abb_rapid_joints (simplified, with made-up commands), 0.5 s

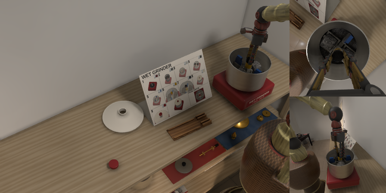R joints 37 -2 27 99 0 56 117, 423 -300 258, 0 0 -100, 42 -91 0, 39. Torso joints 276. Base. Camera -36 1078 1360, 46 -51 -73, -74 -67 -1
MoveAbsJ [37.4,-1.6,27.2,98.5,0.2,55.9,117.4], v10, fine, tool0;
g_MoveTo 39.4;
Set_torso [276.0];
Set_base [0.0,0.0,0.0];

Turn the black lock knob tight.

MoveAbsJ [37.0,-1.3,27.2,98.2,0.5,56.0,118.3], v10, fine, tool0;
g_MoveTo 33.0;
Set_base [0.1,-0.1,0.0];
